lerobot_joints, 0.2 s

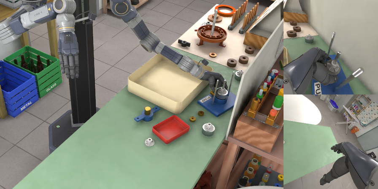R joints 17 99 -61 77 60 -100 52, 573 -55 394, 0 0 -100, 100 0 0, 96, tips 15 -12 123, 21 106 124, 4 106 125, -13 107 122, -28 104 102. L joints 86 36 -63 75 -17 -56 124, 446 680 73, 68 35 -65, 46 -89 1, 33, tips 13 -13 124, 15 -79 125, 6 -43 71, -10 -40 63, -21 -39 56. Torso joints 593. Base. Camera 1816 -83 1268, -75 19 -64, 21 98 5
{"right_j1.pos": 17.0, "right_j2.pos": 99.5, "right_j3.pos": -61.1, "right_j4.pos": 77.3, "right_j5.pos": 60.5, "right_j6.pos": -99.8, "right_j7.pos": 51.9, "right_grip.pos": 100, "right_thumb_x.pos": 15.0, "right_thumb_y.pos": -12.0, "right_thumb_z.pos": 123.1, "right_index_x.pos": 21.1, "right_index_y.pos": 105.6, "right_index_z.pos": 124.2, "right_middle_x.pos": 4.0, "right_middle_y.pos": 106.3, "right_middle_z.pos": 125.3, "right_ring_x.pos": -12.5, "right_ring_y.pos": 106.7, "right_ring_z.pos": 121.6, "right_little_x.pos": -28.1, "right_little_y.pos": 104.4, "right_little_z.pos": 102.2, "left_j1.pos": 85.9, "left_j2.pos": 36.1, "left_j3.pos": -63.4, "left_j4.pos": 75.3, "left_j5.pos": -16.5, "left_j6.pos": -55.7, "left_j7.pos": 124.2, "left_grip.pos": 35, "left_thumb_x.pos": 13.3, "left_thumb_y.pos": -12.9, "left_thumb_z.pos": 124.3, "left_index_x.pos": 14.7, "left_index_y.pos": -79.3, "left_index_z.pos": 125.4, "left_middle_x.pos": 6.4, "left_middle_y.pos": -43.3, "left_middle_z.pos": 70.8, "left_ring_x.pos": -9.7, "left_ring_y.pos": -40.2, "left_ring_z.pos": 62.5, "left_little_x.pos": -20.9, "left_little_y.pos": -39.5, "left_little_z.pos": 56.2, "t1.pos": 593.5, "forward.pos": 0.0, "left.pos": 0.0, "turn_left.pos": 0.0}

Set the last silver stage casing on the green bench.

{"right_j1.pos": 17.3, "right_j2.pos": 99.5, "right_j3.pos": -61.0, "right_j4.pos": 77.6, "right_j5.pos": 60.5, "right_j6.pos": -99.9, "right_j7.pos": 51.9, "right_grip.pos": 100, "right_thumb_x.pos": 14.9, "right_thumb_y.pos": -12.0, "right_thumb_z.pos": 123.1, "right_index_x.pos": 21.1, "right_index_y.pos": 105.6, "right_index_z.pos": 124.2, "right_middle_x.pos": 3.9, "right_middle_y.pos": 106.3, "right_middle_z.pos": 125.3, "right_ring_x.pos": -12.6, "right_ring_y.pos": 106.7, "right_ring_z.pos": 121.6, "right_little_x.pos": -28.2, "right_little_y.pos": 104.3, "right_little_z.pos": 102.2, "left_j1.pos": 86.3, "left_j2.pos": 38.0, "left_j3.pos": -63.1, "left_j4.pos": 78.9, "left_j5.pos": -13.9, "left_j6.pos": -59.1, "left_j7.pos": 121.9, "left_grip.pos": 19, "left_thumb_x.pos": 17.5, "left_thumb_y.pos": -43.1, "left_thumb_z.pos": 118.3, "left_index_x.pos": 18.1, "left_index_y.pos": -49.6, "left_index_z.pos": 118.4, "left_middle_x.pos": 6.4, "left_middle_y.pos": -43.3, "left_middle_z.pos": 68.6, "left_ring_x.pos": -9.7, "left_ring_y.pos": -40.2, "left_ring_z.pos": 60.1, "left_little_x.pos": -21.0, "left_little_y.pos": -39.5, "left_little_z.pos": 54.6, "t1.pos": 593.3, "forward.pos": 0.1, "left.pos": 0.1, "turn_left.pos": 0.0}
